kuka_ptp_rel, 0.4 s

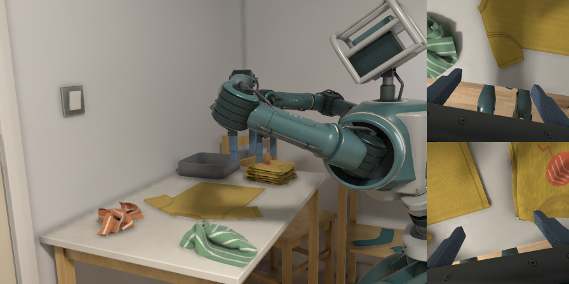R joints 100 41 -87 102 -81 98 -118, 453 -163 903, 0 0 -100, 0 -100 0, 110. L joints 118 39 -93 108 -65 97 -110, 395 134 979, 0 0 -100, 0 -100 0, 110. Torso joints 250. Base. Camera -137 1192 1237, 51 -84 -19, -86 -51 -4

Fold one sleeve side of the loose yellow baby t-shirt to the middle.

R: PTP_REL {A1 0.02, A2 0.06, A3 0.02, A4 0.10, A5 0.01, A6 0.00, A7 0.04}
L: PTP_REL {A1 0.04, A2 0.00, A3 0.02, A4 0.07, A5 0.02, A6 0.01, A7 0.07}
SET_base({forward 82.4, left -42.4, turn_left 2.64})
